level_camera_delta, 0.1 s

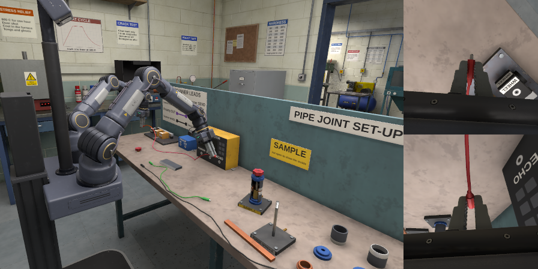R 68 442 1156, 42 87 -27, 56 -1 83, 10. L -428 456 1745, -13 99 5, 27 -2 96, 10. Base. Camera 1401, 1 28 96, 100 -3 0

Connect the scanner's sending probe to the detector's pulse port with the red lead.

R490480511500480500490 L510483501496494482491 B500500500
